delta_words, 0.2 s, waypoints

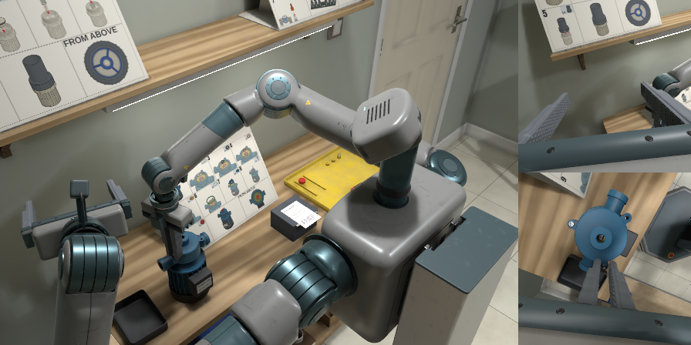R -239 929 866, 0 100 0, 85 0 -52, 15. L -342 543 639, -44 28 85, 89 3 45, 128. Base. Camera 1939, -1 61 79, 100 1 0

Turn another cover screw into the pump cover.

R up 2 ccw 27 L right 0 tipaway 0 B500500500
